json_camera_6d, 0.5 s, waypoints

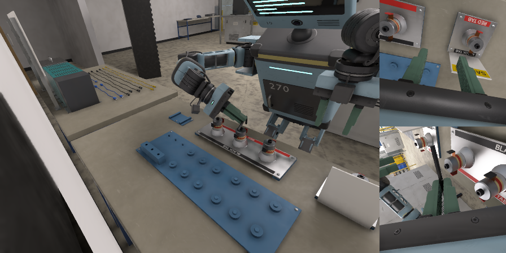R 169 -24 614, 77 62 -15, -35 61 71, 6. L 351 -4 463, 8 83 55, 68 36 -65, 48. Base. Camera 1347, -7 -84 -54
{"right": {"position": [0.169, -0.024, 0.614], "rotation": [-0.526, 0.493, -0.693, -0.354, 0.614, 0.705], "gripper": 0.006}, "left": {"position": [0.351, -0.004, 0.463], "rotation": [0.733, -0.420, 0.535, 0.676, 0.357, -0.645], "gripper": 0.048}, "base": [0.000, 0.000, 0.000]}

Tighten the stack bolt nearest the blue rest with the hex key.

{"right": {"position": [0.160, -0.021, 0.629], "rotation": [-0.489, 0.500, -0.714, -0.365, 0.626, 0.689], "gripper": 0.000}, "left": {"position": [0.351, -0.004, 0.462], "rotation": [0.733, -0.420, 0.535, 0.676, 0.357, -0.645], "gripper": 0.048}, "base": [0.000, 0.000, 0.000]}
